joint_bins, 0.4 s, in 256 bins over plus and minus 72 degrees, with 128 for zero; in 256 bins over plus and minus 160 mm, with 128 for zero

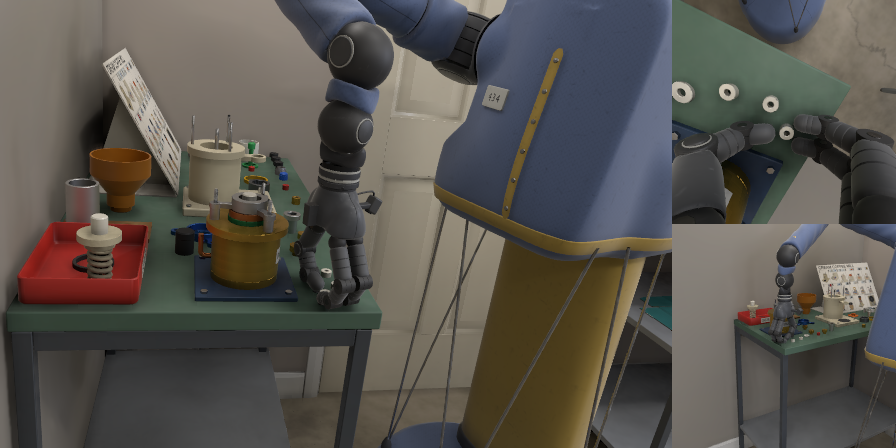R joints 111 10 -117 119 -61 8 104, 570 73 2, -1 0 -100, -4 100 0, 20, tips 0 -22 159, 15 21 160, -15 20 160. Torso joints 625. Camera 1015 742 400, -53 -78 -33, -85 52 13

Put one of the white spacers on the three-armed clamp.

128 128 128 128 128 128 128 15 128 133 128 128 123 127 128 123 127 128
